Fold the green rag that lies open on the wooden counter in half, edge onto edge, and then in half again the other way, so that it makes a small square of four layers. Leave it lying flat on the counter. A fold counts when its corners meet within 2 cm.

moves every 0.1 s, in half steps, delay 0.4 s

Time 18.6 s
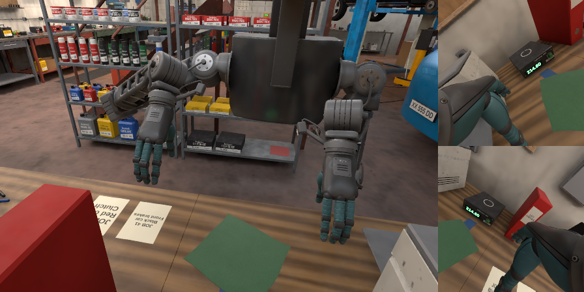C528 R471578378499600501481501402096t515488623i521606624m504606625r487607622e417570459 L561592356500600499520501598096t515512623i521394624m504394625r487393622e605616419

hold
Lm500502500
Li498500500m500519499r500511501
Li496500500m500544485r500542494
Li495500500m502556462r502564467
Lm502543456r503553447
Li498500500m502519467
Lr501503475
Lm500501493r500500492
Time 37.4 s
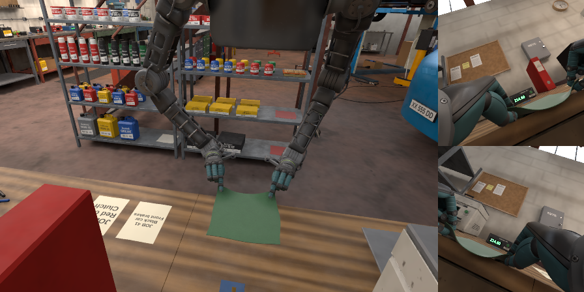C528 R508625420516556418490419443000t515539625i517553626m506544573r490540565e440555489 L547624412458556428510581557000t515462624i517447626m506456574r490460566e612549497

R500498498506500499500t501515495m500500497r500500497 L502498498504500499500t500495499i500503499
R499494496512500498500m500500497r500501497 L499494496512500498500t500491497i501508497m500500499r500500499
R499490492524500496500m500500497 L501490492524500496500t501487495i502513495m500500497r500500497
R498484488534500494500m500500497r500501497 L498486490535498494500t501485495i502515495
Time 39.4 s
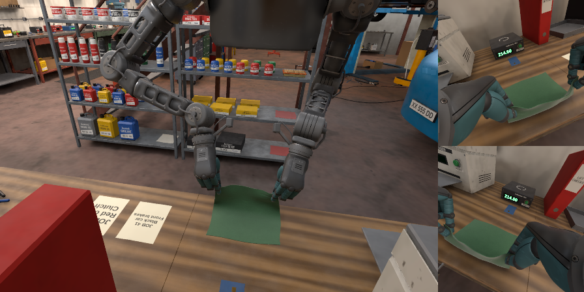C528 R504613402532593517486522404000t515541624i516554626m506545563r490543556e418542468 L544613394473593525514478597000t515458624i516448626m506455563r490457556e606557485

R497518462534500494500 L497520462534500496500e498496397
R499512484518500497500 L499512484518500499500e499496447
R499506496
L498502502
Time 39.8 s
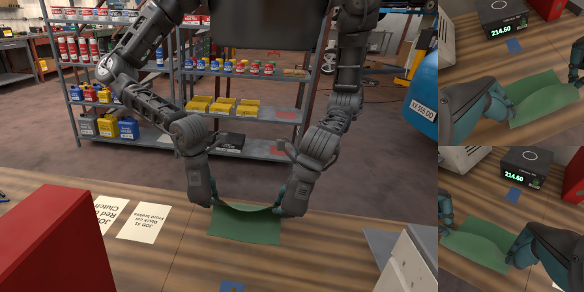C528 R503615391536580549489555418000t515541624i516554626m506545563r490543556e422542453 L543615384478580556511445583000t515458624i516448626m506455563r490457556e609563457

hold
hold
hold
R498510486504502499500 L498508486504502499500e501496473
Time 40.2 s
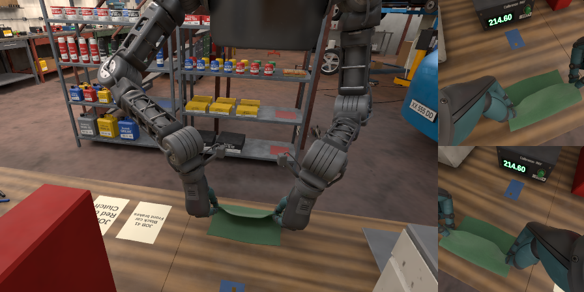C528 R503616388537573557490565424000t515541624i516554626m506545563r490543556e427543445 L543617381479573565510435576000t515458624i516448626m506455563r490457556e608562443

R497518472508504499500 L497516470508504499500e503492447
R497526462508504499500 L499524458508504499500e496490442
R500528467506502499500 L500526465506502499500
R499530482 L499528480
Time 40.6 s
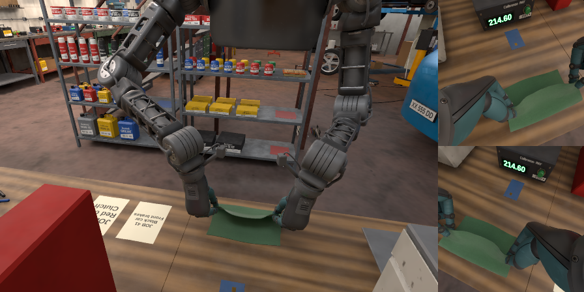C528 R502617387538573558490565425000t515541624i516554626m506545563r490543556e428543445 L543618380479572566511435575000t515458624i516448626m506455563r490457556e608562442

R498526488 L498524486
R499518494
hold
hold
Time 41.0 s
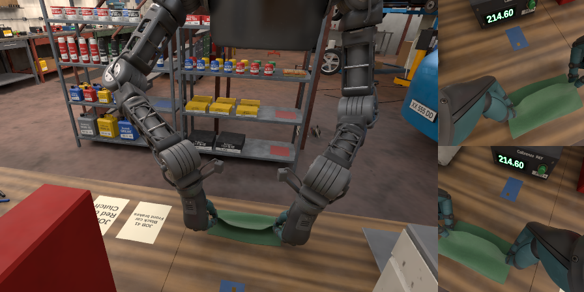C528 R502622381539570560489569428000t515541624i516554626m506545563r490543556e433544440 L543622374481570569511431572000t515458624i516448626m506455563r490457556e607561432

hold
hold
R500498502t501511496i502486495m500500501r500500501 Lt500490496i502513495m500500501r500500501
Rt500504498i501493497m500499505r500498504 Lt500496498i501506498m500501505r500502504
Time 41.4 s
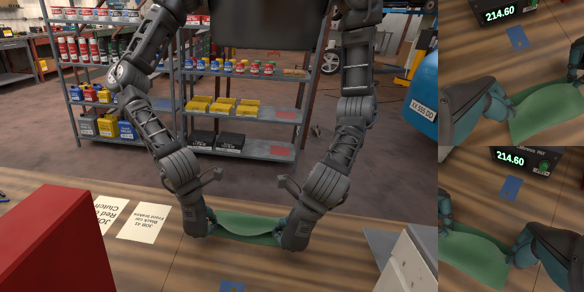C528 R502625380539570560489568428000t515541624i516554626m506545563r490543556e435545439 L543624373481570569511432572000t515458624i516448626m506455563r490457556e606560432

R500496500t500497500i500501499m500499509r500497507 L500498502t500504499i500497499m500502508r500501505
Rt500495500i500503499m500501508r500499506 L500496500t500506500i500495499m500500506r500503507
R499496494t500491500i499507499m500500506r500499506 L499496494t500510500i499492499m500500506r500502507
R498494488m500499503r500500504 L498494486i499492500m500500502r500501505
R496490474t500493500i499507500m500499502 L496492474t500507500i499493500m500500502r500500503e501492473
R496484466494500501500t500494500i499506500 L496486466494500501500t500506500i499494500m500500502e512488465
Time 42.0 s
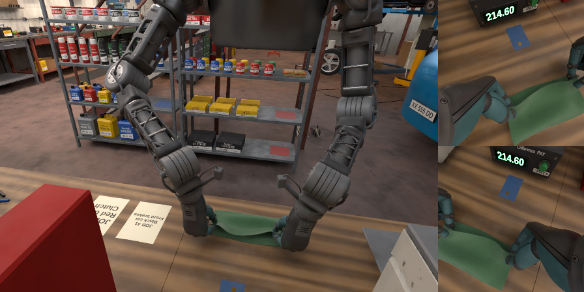C528 R502624380539570560489568428000t515540624i516555626m506544567r490541559e434545439 L543624373481570569511432572000t515459624i516446626m506456567r490458559e606560432

R495468468474500504500i499505500 L499468468474500504500e534494496
R493452485455500508500t501495500i500505500 L502452486455500508500t500504500i500495500
R484454515447502509500t500497500 L518452511447500509500
R477462532449502509500t500496500i500504500 L536460522449502509500t500504500i500496500
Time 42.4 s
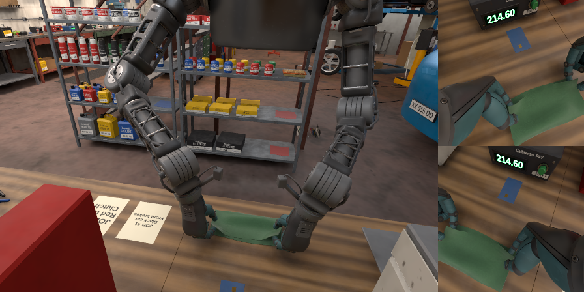C528 R502623378539570560489568428005t515532624i515561625m506544574r490540565e435544438 L542623371481570569511432572007t515469624i516438625m506456572r490460566e606560430

R469472542457502507500 L555470523457502507500
R467480542468502505500 L555480525468502505500
R476490528482502503500 L538490518482500503500
R490496510
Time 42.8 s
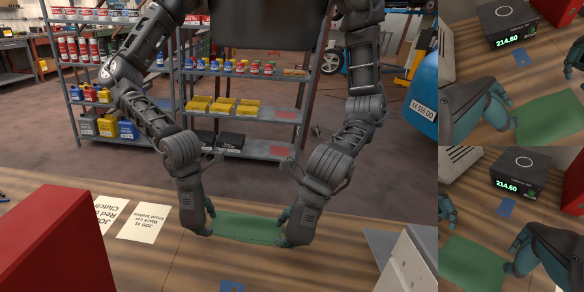C528 R499615375535586536485543411014t515526624i515567625m506544574r490540566e424542448 L544615367477586546514457589015t515474624i515432625m506456574r490460566e619559439

hold
L500500498
hold
hold
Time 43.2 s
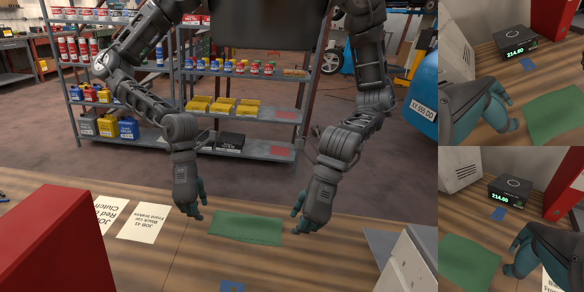C528 R494612381533593519483525405017t515524624i515569625m506544574r490540566e418539457 L552611370475592529516475595018t515476624i515430625m506456574r490460566e629557448

R530512499484498503500 L482510503484502503500
R563524499468498505500 L461524507468502505500
R592542506457500507500 L444540518455502508500
R594548504453502508500 L438546517451502508500
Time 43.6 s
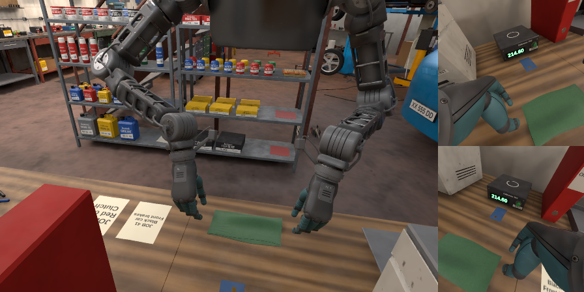C528 R494612381533593518483525405017t515524624i515569625m506544574r490540566e418539458 L553611370475592528516475595018t515476624i515430625m506456574r490460566e629557449

R569546502465500506500e568550529 L453546512465502506500
R535542502482500503500e541526513 L477542508482502503500
R508536497e519510505 L493534497
R502530502498500500500e513508504 L496528499498502500500
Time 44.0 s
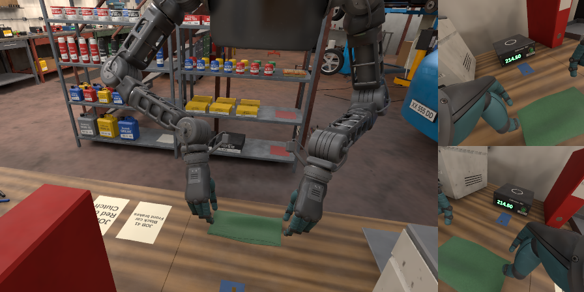C528 R504616380530595502483507402018t515524624i515569625m506544574r490540566e425546461 L546615370472595512517493598018t515476624i515430625m506456574r490460566e626558455

R504516513498500500500 L492518491500508500500
R504504522496500501500 L482508481500518502500
R508500535496500501500 L475504474500528500500
R512502547496500501500 L467504475500534500500
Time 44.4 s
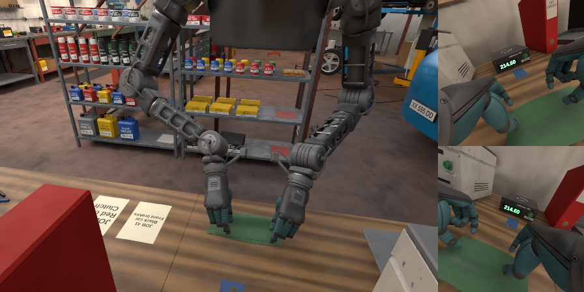C528 R513624379528595486483491402018t515524624i515569625m506544574r490540566e435554465 L540624371470595496519510598018t515476624i515430625m506456574r490460566e620560462

R519502553496500501500t500499501 L457504483500538500500t499500501
R528502556496500501500e510504533 L450504492500540500500
R534502555496500501500t500498501e513506528 L446504505500540500500
R535502551496500501500 L446504515500538500500
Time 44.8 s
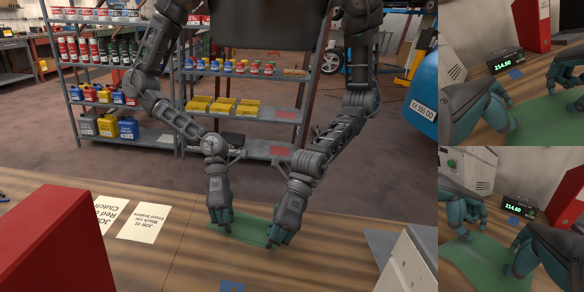C528 R515626384527595484483488402017t515524624i515569625m506544574r490540566e436555470 L536625368469595500532510594018t516476624i515430625m506456574r490460566e624559449

R534502545496500501500t500496500 L448506525502536500500
R533502537496500501500 L454506530502532500500t499501500
R527502528 L465506530500524502500
R520502521498500502500t499496501 L476504526500516502500t499502500
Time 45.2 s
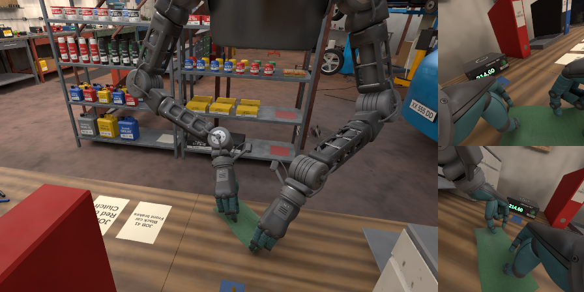C528 R520626395527594481483485403016t515526624i515569625m506544574r490540566e438556476 L526625367470595508556510582018t515476625i515430625m506456574r490460566e624556432

R511492514494500503500 L487494520498510502500
R505482507490500502500t499495501i500501500 L496482511495504505500t499503500
R501476506488500500500 L506476509493500509500
R499474506488498500500t500500499i500502500 L514476510492494514500t501501500i500498500
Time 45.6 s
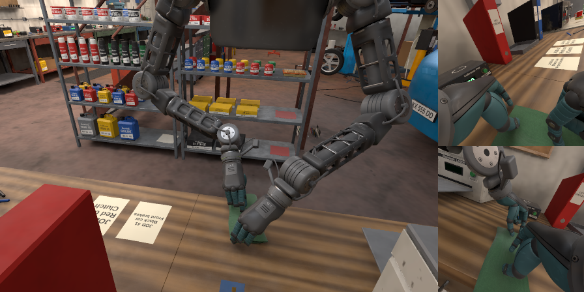C528 R526625401527594479483483403016t516525624i515569625m506544574r490540566e442557480 L518625372472595514570510570017t515475624i515430625m506456574r490460566e623554425

R494478511487498496500 L536478520493484515500t501500500
R487484517487498494500t500500499i499502500 L555482537493476519500t501501500i500498500
R484488525486496490500i500502500e468482516 L574486554494466521500e555498629
R484490527486496490500i500502500 L576488562492462522500t500502500i500498500e541492655
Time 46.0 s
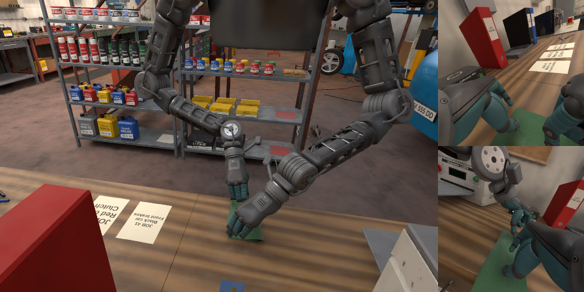C528 R527622402526593474483477404021t515521625i515570625m506544574r490540566e442557482 L517622374470595512572514568020t514478624i515430625m506456574r490460566e625554426

R485492529485496493500 L565490570487462520500e507492679
R487496533483498495500t500497500i500503500 L548494577483464517500t500503500i500497500
R492502538480498499500 L530500592478466514500
R497506543476500504500t501496500i500504500 L514506605475466510500t500504500i500496500
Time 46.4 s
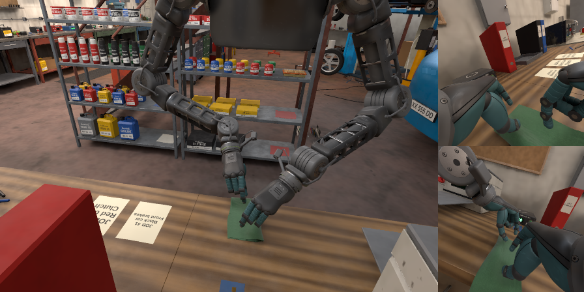C528 R525618406531588465484468406022t515521624i515572625m506544574r490540566e436554486 L528618381455590500555528579022t515479624i515428625m506456574r490460566e636553452

R500510549473500507500 L506512615471468509500
R503512550468500505500t500496500i500503500 L501514613469470507500t500504500i500497500
R503516542465500506500 L499518589466480506500i500498500e399454576
R504522534465500506500t500497500i500503500 L498522559465490506500t500503500i500497500e448490519
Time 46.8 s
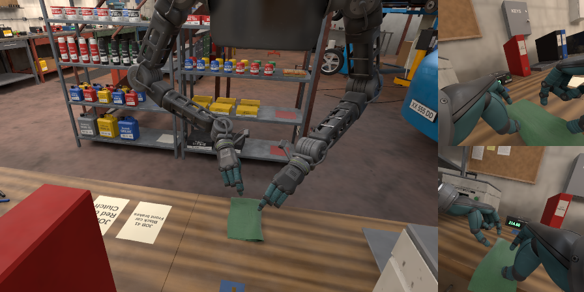C528 R523617412534582455485457411026t515518624i515575625m506544574r490540566e434552491 L537616396448582477531543585026t515481624i515425625m506456574r490460566e623549492

R506538523463500506500 L503536532463496506500e483526474
R505552517463500506500t500497500i500503500 L504550522463498508500t500503500i500497500e493548448
R503552516468500505500 L502550514469500507500e500552439
R502540510476500504500 L503542508476500504500e502544443
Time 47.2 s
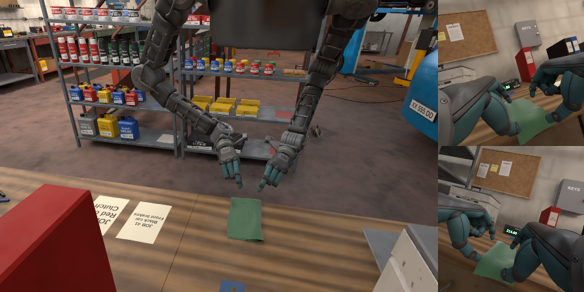C528 R522620421530572437487438423031t515515624i515578625m506544574r490540566e439554493 L537619416450572452514562577031t515485624i515421625m506456574r490460566e602540511

R501524504 L503524504486500502500e504526463
R500512502496500503500
L498502500
R498500500
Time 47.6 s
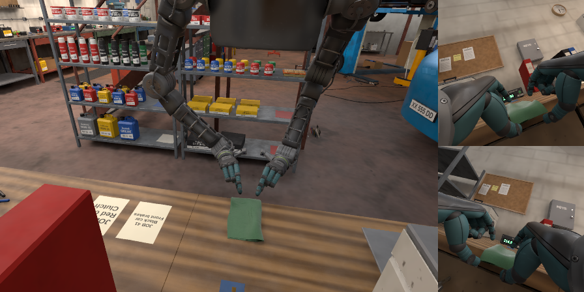C528 R523628424528556422489421440036t515512624i515581625m506544574r490540566e450559489 L538627420448556436510579561036t515488624i515418625m506456574r490460566e601549501

hold
R497500494i500501500 L497498492t501501500i500499500
R493500481 L493500481e510508486
R486500466t500499500i500502500 L486500466t500502500i500498500e510514476
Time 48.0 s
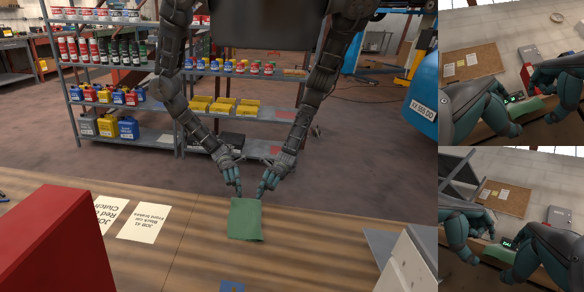C528 R524630425527553420490418443036t515512624i515582625m506544574r490540566e452560488 L538630420447553433509581557036t515488624i515418625m506456574r490460566e601550498

R484500454 L486502456
R486500456t500501500i500499500 L487500458t500499500i500501500
R490498467 L490498467
R494492479t500502500i500498500 L496492478i500502500
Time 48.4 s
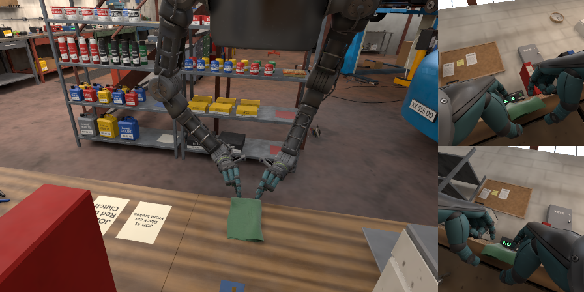C528 R523630423527553420490419442037t515511624i515582625m506544574r490540566e451560488 L537630418447553434509581558037t515489624i515418625m506456574r490460566e602551497

R499482492t500507500i500494500m500500499r500500499 L499482492t500494500i500506500m500500499r500500499
R500474502t500505500i500495500m500500501r500500501 L500476502t500496500m499500500r499500500
R501472508t500504500i500495500m500500501 L501472506t500496500i500505500m499500500r499500500
R501474508t500503500i500495500m500500501r500500501 L501474506t500496500i500505500m500500501r500500501
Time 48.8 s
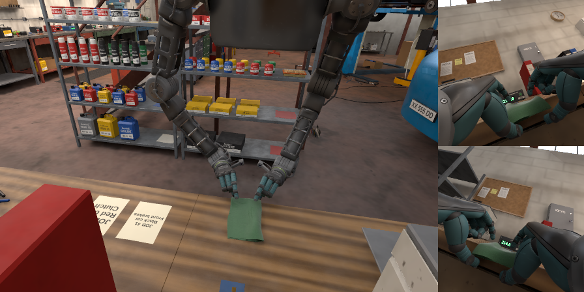C528 R520630414527553420490419443036t515512624i515582625m506544574r490540566e449560484 L535629410447553434509581557037t515489624i515418625m506456574r490460566e602554493

R501480504t500503500 L501478506
R501486504t500503500i500496500 L501486506t500496500i500504500r501500500
R501492506t500503500i500496500 L501490506t500496500i500504500
R503496506t500503500i500496500 L501494504t500496500i500504500e512498500
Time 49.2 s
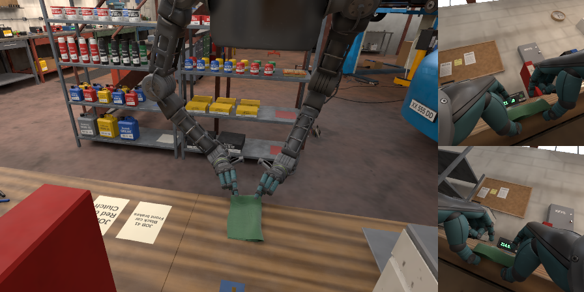C528 R520625415527553420490419442028t515517624i515577625m506544575r490540566e446558486 L535625410447553434510581558030t515484624i515423625m506456574r489460566e603551496

R501498506t500503500i500496500 L501498506t500496500i500504500e510500498
R501502506t500504500i500496500 L501502506t500496500i500504500
R501504506i500496500 L501504506t500495500i500504500
R501506506t500509500i500496500 L501506506t499495500i499504500
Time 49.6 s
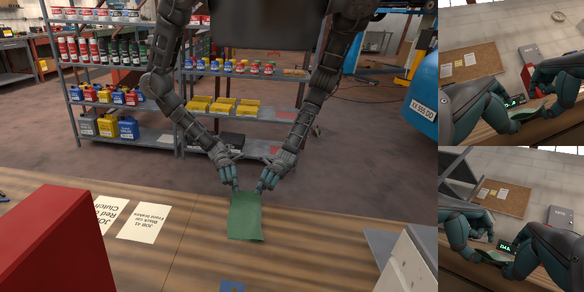C528 R520622415527553420490419442023t515520624i515572625m506544575r490540566e444558487 L535622411447553434510581558024t515480624i515428625m506456575r490460566e604550498

R501504504t500503500i500496500 L501506504t499495500i499504500
R501506504t500509500i500496500 L501506504t500495500i500504500
R501506504t500503500i500496500 L501506504t500495500i500505500
R501506504t500506500i500496500 L501506504t500495500i500505500
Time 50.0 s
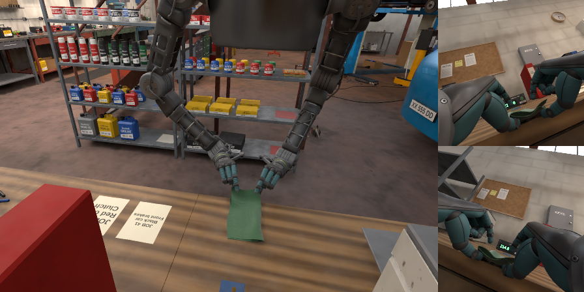C528 R521623417527553420490419443016t515524624i516567625m506544575r490540566e445558487 L535622412447553434509581558015t516475625i516433625m506456575r490460566e605550498

R501504504i500495500 L500504502t500495500i501505500
R500504502t500503500i500495500 L500504502t500495500i501505500
R500504502t499503500i500495500 Lt500495500i501505500
Rt499504500i500495500 L500502502t500495500i500505500
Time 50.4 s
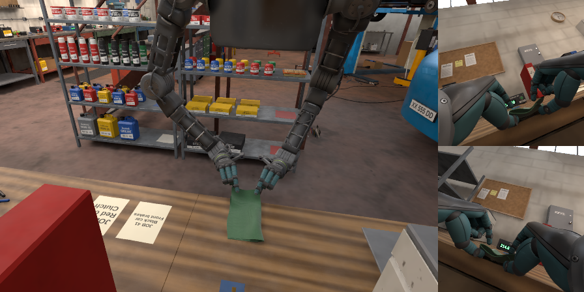C528 R521624418527553420490419443007t515531624i516563625m506544575r490540566e446558487 L535623413447553434510581557007t515469625i515438625m506456575r490460566e605550498

Ri501495500 Lt500495500i500505500
Rt500504500i501495500 Lt500495500i500505500
Rt500504500i501494499 Lt500493500i501506499
Rt501505500i501494499 Lt500492499i501507498
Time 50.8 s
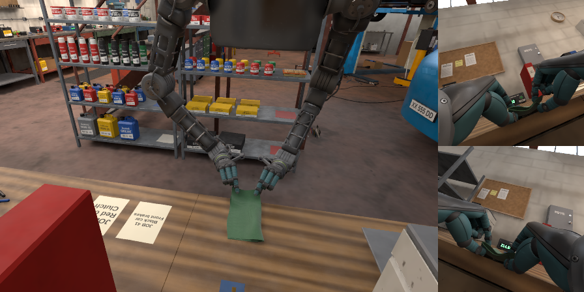C528 R521625418527553420490419443001t515535624i516558626m506544575r490540566e446558487 L535624413447553434510581558000t515464625i516443626m506456575r490460566e605551497

Rt501506500i501494498 Li501507498
Rt500507499 Lt500492497i501509497m500500499
Rt500505498i500495498 Lt501488495i502513495m500500497r500500497
R500496498506500499500t501510497i501490497m500500498r500500498 L502498498506500499500t501484494i503517494
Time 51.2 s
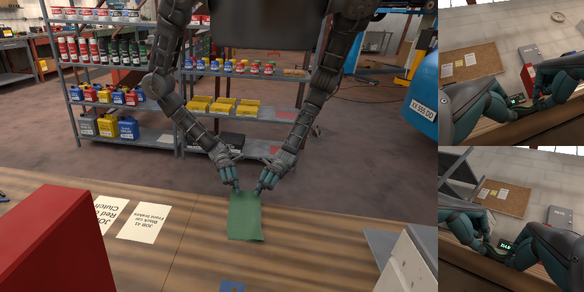C528 R521625418527553420490419443000t515538625i517553626m506544575r490540566e446558487 L535624414447553434510581557000t515462626i516446626m506456575r490460566e605551497

R499492496514498498500t501513495i502485495m500500497r500500497 L501494494514500498500m500500497r500500497e516490511
R499484492526498496500t502515495m500500497 L499486492526498496500m500500497r500500497e526480522
R498480488535498494500i503486495m500500497r500500497 L496480489535498494500m500500497r500500497
R499474484543498493500m500500497r500500497 L496476487543498493500m500500497r500500497
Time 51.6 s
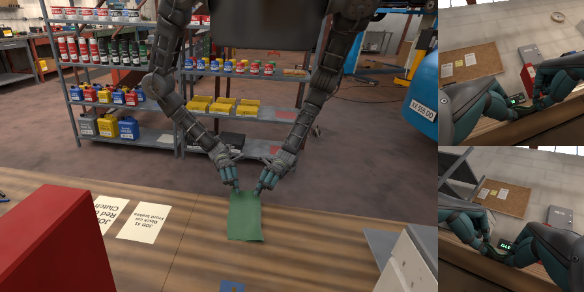C528 R521625418527553420490419443000t515539625i516554626m506544575r490540566e446558487 L535624414447553434509581557000t515461626i516446626m506456574r490460566e605551497

R497472480545498492500m500500497 L497476482545498492500m500500497r500500497
R499468480543498493500i501486495m500500497r500500497 L497472480543496493500m500500497
R498468478541496493500m500500497 L498472478542496495500m500500497r500499497
R498464474541496493500m500500497r500501497 L496468476544498494500m500500497
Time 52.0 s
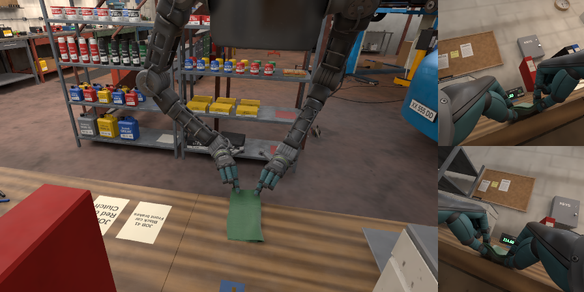C528 R521623417530565430489429430000t515538625i517552626m506544571r490540563e440555489 L535622412449564443511571570000t515461626i516447626m506456570r490460561e609547501

R497462468541498493500m500500497r500501497e469486475 L497466470544498494500m500500497e449492513
R496462466545498492500m500500497e470490454 L496466466545498492500m500499498r499499499e453506496
R497466462548498494500r500501498e471492438 L498470464547498492500m500499498e465524476
R497470460552498493500m500501498e477492425 L497472460552498493500r499498499e481544450
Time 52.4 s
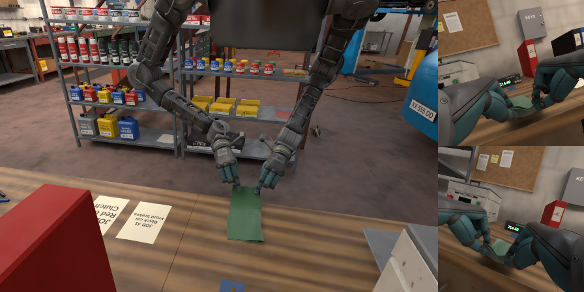C528 R520617413535583456488458410000t516537626i518552626m506544567r490541559e431549491 L535617409454582467512543590000t515461626i516447626m506456566r490459558e603541510

R497472458554498493500r500501499e481492412 L497476458554498493500e501560423
R496476456557498492500 L496480454557498492500e514574392
R496480452561498491500r500501500 L496482452560498494500e519576363
R497486448564498493500 L497488448562498493500e516568345
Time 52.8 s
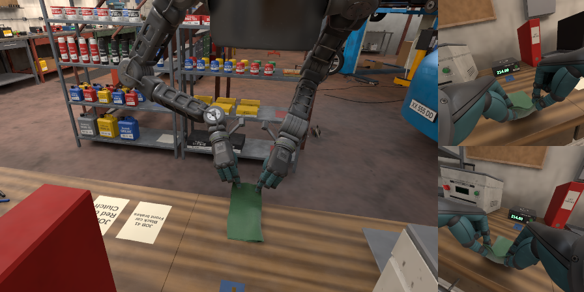C528 R520610407539591484488488401000t516537626i518552626m506544564r490542556e425548480 L534611403458591495512512599000t515461626i516447626m506455563r490458556e595545506

R499492445562498493500 L499496445562498493500e508554336
R498502443560498494500 L498506441561498491500e502536333
R496510440559498492500 L497512438560500494500e497518332
R496512444554498493500 L496514442552500495500e497504352
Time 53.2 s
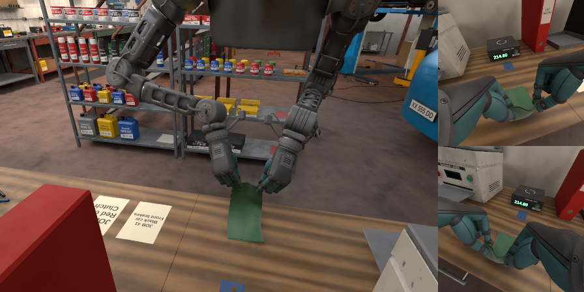C528 R519605400543588521490528404000t516537626i518552626m506545563r490543556e424546461 L533606395461587529510472596000t515461626i516446626m506455562r489457556e598559481

R498512454542500495500 L498512452540498497500e500494384
R500508476526500498500 L500510474526498498500e502492429
hold
R498502500 L500502500
